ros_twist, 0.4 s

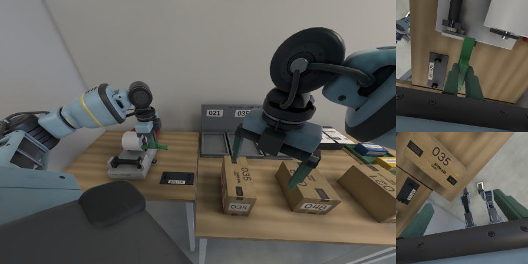R 427 69 1079, 0 0 -100, 0 -100 0, 110. L 395 463 956, 0 -1 -100, 79 61 0, 13. Base. Camera 188 56 1312, 63 51 -58, 63 -78 0

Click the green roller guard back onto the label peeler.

right_twist: {linear: {x: 0.000, y: 0.000, z: 0.000}, angular: {x: 0.00, y: 0.00, z: 0.00}}
right_gripper: {position: 0.110}
left_twist: {linear: {x: -0.182, y: 0.130, z: 0.022}, angular: {x: 0.01, y: 0.00, z: -0.02}}
left_gripper: {position: 0.000}
cmd_vel: {linear: {x: 0.000, y: 0.000}, angular: {z: 0.000}}
